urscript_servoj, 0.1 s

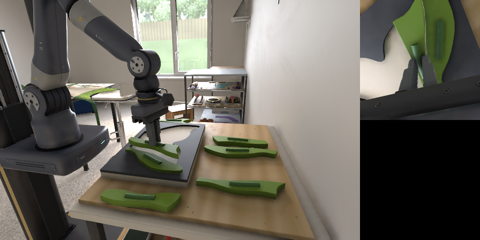R joints 6 28 98 -1 51 10, 465 -47 84, 4 -1 -100, -28 -96 0, 12. Torso joints 442. Base. Camera 678 -548 348, -24 90 -35, 97 24 -4
servoj([0.1121, 0.4932, 1.7173, -0.0092, 0.8879, 0.1773])
rq_move(228)
set_torso([0.442])
set_base([0.000, 0.000, 0.0000])

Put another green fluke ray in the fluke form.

servoj([0.1111, 0.5161, 1.7269, -0.0096, 0.8542, 0.1789])
rq_move(255)
set_base([0.000, 0.000, 0.0001])
